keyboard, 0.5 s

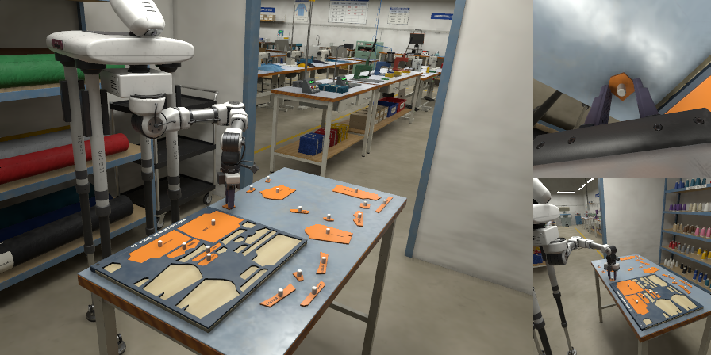R -99 602 1328, 0 100 0, 28 0 -96, 34. Base. Camera 622, 2 35 94, 100 -6 0

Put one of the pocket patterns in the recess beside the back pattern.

> x34
